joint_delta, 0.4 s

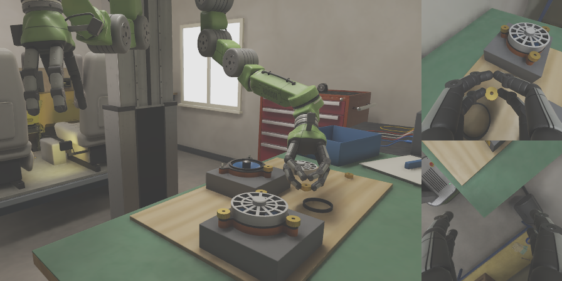R joints 53 -25 96 45 129 147 109, 357 -503 284, 15 2 -99, 78 -61 11, 126, tips 18 -74 147, 18 74 147, -18 74 147, -18 -74 147. L joints -14 2 52 24 62 -57 35, 618 -76 96, 39 -66 -64, -86 -50 0, 0, tips 18 9 143, 18 -6 142, -18 -17 146, -18 18 146. Torso joints 814. Base. Camera 907 -726 351, -65 72 -23, 74 67 1

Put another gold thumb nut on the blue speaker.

R501499501501500501499500 L473291683597458461602500t500500500i500501499m500515494r500486495
